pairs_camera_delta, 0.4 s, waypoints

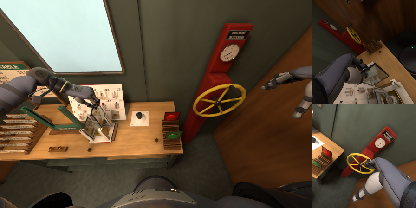R 387 -15 323, 0 65 76, -5 -76 65, 96, tips 15 -12 123, 21 106 124, 4 106 125, -13 107 122, -28 104 102. L -330 14 551, 9 63 77, -99 14 0, 0, tips 15 -42 124, 24 -56 125, 6 -56 125, -11 -42 56, -22 -42 51. Base. Camera 769, 0 -65 -76

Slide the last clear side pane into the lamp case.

R: position x=+0 y=+0 z=+0 rotation rx=+0.0 ry=+0.0 rz=+0.0 thumb thumb_x=+0 thumb_y=+0 thumb_z=+0 index index_x=+0 index_y=+0 index_z=+0 | L: position x=-18 y=+11 z=+13 rotation rx=-0.1 ry=+2.6 rz=+3.3 thumb thumb_x=+2 thumb_y=-15 thumb_z=-7 index index_x=-2 index_y=+7 index_z=-3 middle middle_x=-1 middle_y=+9 middle_z=-4 ring ring_x=+0 ring_y=+0 ring_z=+0 little little_x=+0 little_y=+0 little_z=+0 | base forward=+0 left=+0 turn_left=+0.0
